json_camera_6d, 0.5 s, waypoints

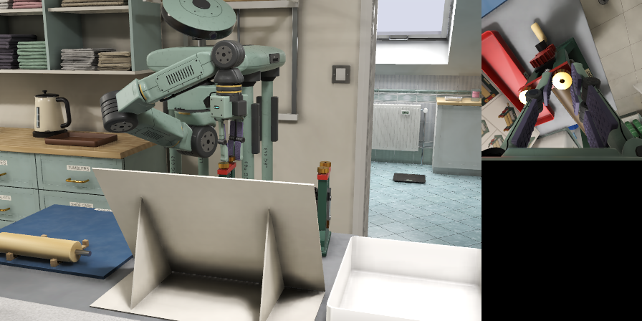R -27 -18 1359, 1 98 21, 71 -16 69, 25. Base. Camera 1358, -1 -98 -22
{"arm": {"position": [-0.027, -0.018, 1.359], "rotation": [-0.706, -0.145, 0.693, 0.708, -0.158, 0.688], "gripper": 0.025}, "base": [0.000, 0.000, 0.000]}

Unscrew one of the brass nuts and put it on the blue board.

{"arm": {"position": [-0.027, -0.024, 1.358], "rotation": [-0.709, -0.145, 0.690, 0.705, -0.160, 0.691], "gripper": 0.022}, "base": [0.000, 0.000, 0.000]}
